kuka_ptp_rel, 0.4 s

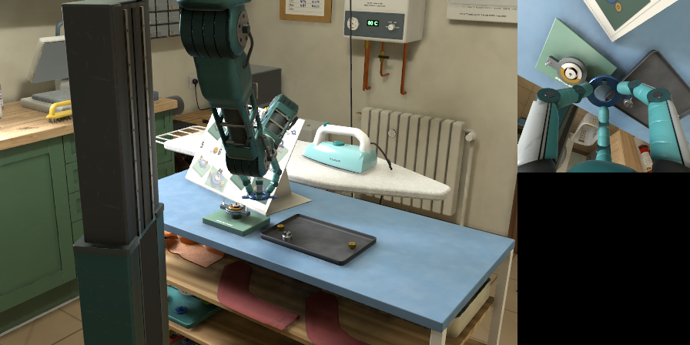R joints -79 26 82 39 -99 110, 101 451 109, 1 -3 -100, 93 -37 2, 43, tips 0 -28 151, 28 16 151, -25 14 151. Torso joints 812. Base. Camera 307 -1081 691, -13 94 -32, 99 14 1

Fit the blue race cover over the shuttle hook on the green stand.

PTP_REL {A1 -9.64, A2 -5.67, A3 7.32, A4 -15.16, A5 19.66, A6 32.25}
GRIP(28.2)
